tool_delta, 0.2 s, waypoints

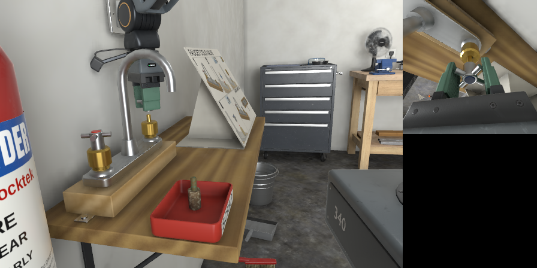R -129 98 656, 0 100 1, -51 -1 86, 39. Base. Camera 240, -1 26 97, 100 4 0

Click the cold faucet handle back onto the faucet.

R500500502500500500462 B500500500
